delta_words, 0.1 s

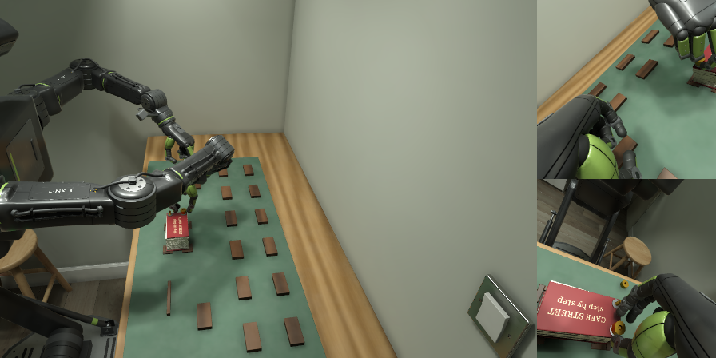R -208 683 904, -1 100 1, -99 -1 15, 23, tips 16 28 125, 24 65 126, 6 65 125, -10 40 66, -21 39 60. L -255 663 1105, -6 98 -20, -96 0 28, 9, tips 18 -30 107, 18 -64 108, 7 -43 74, -10 -40 66, -21 -39 59. Base. Camera 1587, 3 53 84, 100 -6 0

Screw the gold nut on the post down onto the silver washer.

R near 1 ccw 27 tipright 1 open 1t500500500i500501500m500500500r500500500l500500500 L near 1 open 1t500500501i500500500m500500500r500500500l500500500 B500500500
